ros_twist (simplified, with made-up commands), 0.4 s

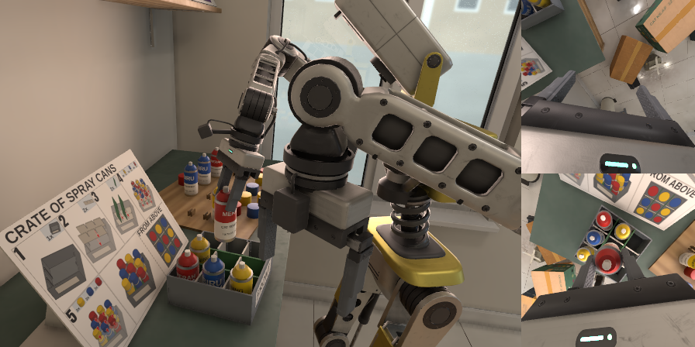R 456 50 229, 28 11 -95, 36 -93 0, 46. L 386 395 308, 0 0 -100, -57 82 0, 110. Base. Camera 496 709 566, -15 -91 -38, -99 14 6

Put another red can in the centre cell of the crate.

right_twist: {linear: {x: -0.001, y: 0.003, z: -0.140}, angular: {x: 0.00, y: 0.00, z: 0.00}}
right_gripper: {position: 0.034}
left_twist: {linear: {x: 0.000, y: 0.000, z: 0.000}, angular: {x: 0.00, y: 0.00, z: 0.00}}
left_gripper: {position: 0.110}
cmd_vel: {linear: {x: 0.000, y: 0.000}, angular: {z: 0.000}}
